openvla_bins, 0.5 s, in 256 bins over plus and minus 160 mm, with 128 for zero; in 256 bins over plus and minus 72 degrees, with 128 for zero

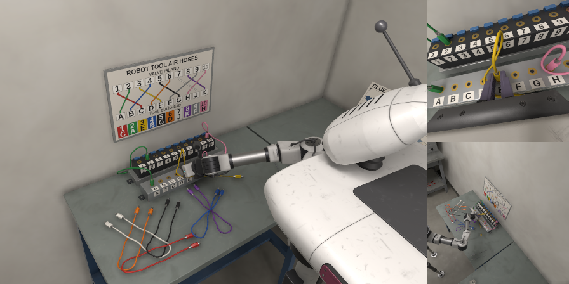R -116 110 1446, -48 12 87, 81 -31 50, 12. Base. Camera 1025, 6 -80 -60

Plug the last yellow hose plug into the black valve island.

128 128 128 128 128 128 56 128 128 128
